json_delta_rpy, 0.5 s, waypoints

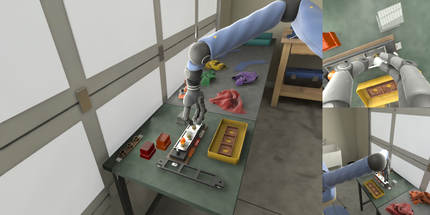R 754 -227 879, 0 -1 -100, -30 -95 1, 14, tips 0 -18 176, 15 18 177, -15 20 178. Base. Camera 373 521 1465, 52 -68 -51, -82 -57 -9

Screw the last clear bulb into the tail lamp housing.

{"arm": {"position": {"x": 0.1, "y": 1.0, "z": -3.8}, "grip": 0.00, "thumb": {"thumb_x": 0.0, "thumb_y": 11.8, "thumb_z": -4.6}, "index": {"index_x": 0.0, "index_y": -6.3, "index_z": -2.2}, "middle": {"middle_x": 0.0, "middle_y": -11.2, "middle_z": -3.5}}}
